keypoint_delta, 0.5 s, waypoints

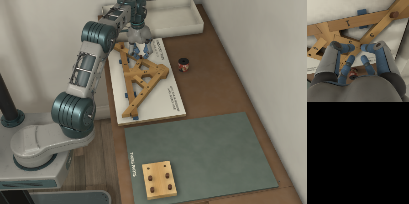R -72 1033 1269, 5 100 7, 69 -9 72, 32, tips 0 -25 158, 25 0 157, 0 26 157, -26 0 158. Base. Camera 1115, -1 73 68, 100 2 0

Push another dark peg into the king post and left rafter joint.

R486490381567490576546464552t500507499i492500498m500492498r510500498 B500500500
